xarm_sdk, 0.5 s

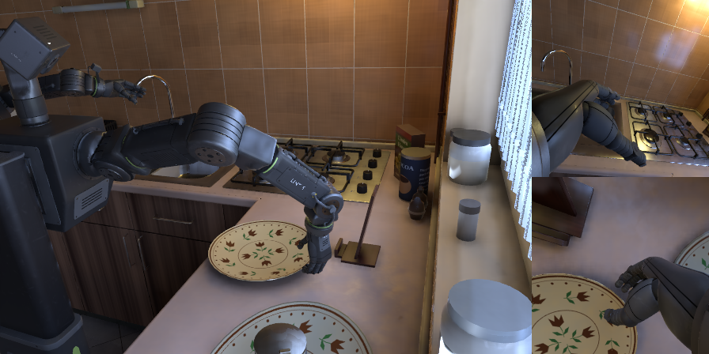R 217 -598 68, 33 69 -64, -27 -58 -77, 37, tips 13 15 104, 18 64 105, 3 64 105, -10 64 102, -23 66 92. L 487 42 396, 34 -77 -54, -94 -33 -13, 81, tips 13 10 103, 18 -89 104, 3 -89 105, -11 -90 102, -24 -88 86. Camera -641 -879 681, 84 37 -40, 37 -93 -7
right.set_servo_cartesian([216.7, -597.6, 67.8, -129.9, -0.1, -25.4])
right.set_gripper_position(389)
right.move_thumb(12.6, 14.7, 104.4)
right.move_index(18.1, 63.9, 105.5)
right.move_middle(3.5, 64.4, 105.4)
right.move_ring(-10.4, 64.2, 101.7)
right.move_little(-23.0, 66.5, 91.9)
left.set_servo_cartesian([487.1, 41.7, 396.4, -166.8, -56.1, -81.8])
left.set_gripper_position(850)
left.move_thumb(12.6, 10.3, 103.3)
left.move_index(17.8, -89.0, 104.3)
left.move_middle(3.4, -89.5, 105.3)
left.move_ring(-10.6, -90.1, 102.1)
left.move_little(-23.6, -87.9, 85.7)

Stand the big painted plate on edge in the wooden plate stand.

right.set_servo_cartesian([220.3, -588.3, 36.9, -129.9, 0.0, -24.9])
right.set_gripper_position(266)
right.move_thumb(12.6, 20.0, 104.4)
right.move_index(18.1, 57.9, 105.5)
right.move_middle(3.5, 57.9, 105.4)
right.move_ring(-10.4, 60.0, 101.7)
right.move_little(-22.9, 61.4, 91.9)
left.set_servo_cartesian([487.0, 41.9, 396.4, -166.7, -56.2, -81.9])
